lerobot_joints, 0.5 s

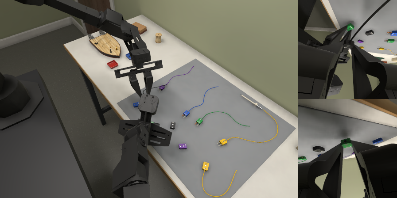R joints 64 60 52 -34 30 47, 422 136 28, 54 47 -70, -65 76 1, 15. L joints 17 28 96 51 66 -116, 443 199 100, -20 -68 -70, 96 -28 1, 15. Camera 243 -132 569, 34 52 -78, 83 -56 -1
{"right_j1.pos": 63.7, "right_j2.pos": 59.6, "right_j3.pos": 51.5, "right_j4.pos": -33.6, "right_j5.pos": 29.6, "right_j6.pos": 47.1, "right_grip.pos": 23, "left_j1.pos": 17.3, "left_j2.pos": 28.5, "left_j3.pos": 96.1, "left_j4.pos": 51.2, "left_j5.pos": 65.6, "left_j6.pos": -115.8, "left_grip.pos": 23}

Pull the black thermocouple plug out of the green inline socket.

{"right_j1.pos": 63.9, "right_j2.pos": 61.6, "right_j3.pos": 50.3, "right_j4.pos": -36.7, "right_j5.pos": 29.3, "right_j6.pos": 50.1, "right_grip.pos": 7, "left_j1.pos": 19.1, "left_j2.pos": 18.7, "left_j3.pos": 112.5, "left_j4.pos": 60.0, "left_j5.pos": 49.9, "left_j6.pos": -112.8, "left_grip.pos": 7}
